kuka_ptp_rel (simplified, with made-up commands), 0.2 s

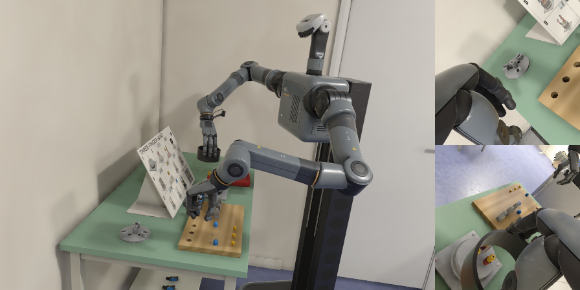R joints 53 93 -70 131 115 -44 -56, 406 -204 192, -1 -1 -100, 0 100 -1, 96, tips 17 -15 121, 29 106 123, 6 105 125, -17 100 121. L joints 1 53 0 108 69 -67 -23, 528 376 172, 0 0 -100, -81 59 0, 23, tips 16 -27 124, 25 -67 125, 6 -66 125, -13 -40 67. Torso joints 760. Base. Camera 692 1313 679, -20 -94 -29, -98 18 8

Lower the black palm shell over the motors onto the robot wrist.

R: PTP_REL {A1 -0.28, A2 -2.31, A3 -1.77, A4 4.54, A5 -9.90, A6 4.02, A7 10.92}
R: GRIP(89.9)
